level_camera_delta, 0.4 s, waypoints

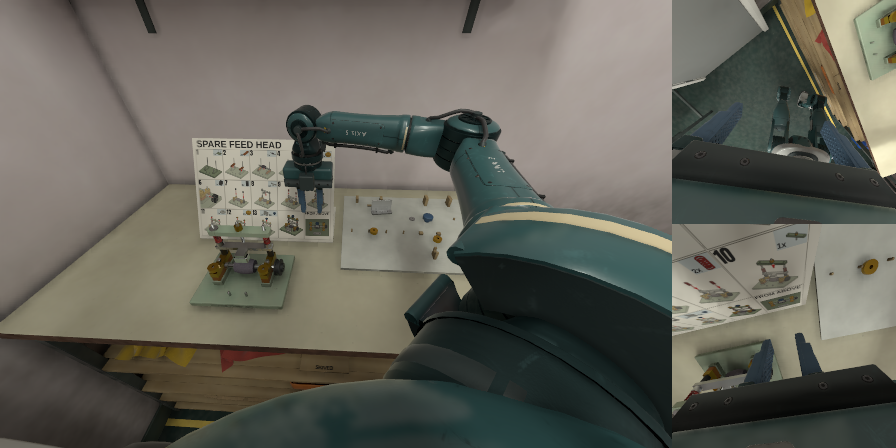R -64 345 481, 0 100 0, 100 0 -5, 31. L -316 169 1, 0 100 0, 74 0 67, 110. Base. Head -42 40. Camera 1333, 0 64 77, 100 0 0

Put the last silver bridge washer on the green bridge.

R630540549499501499500 L500500500500500500500 B500500500 E501500
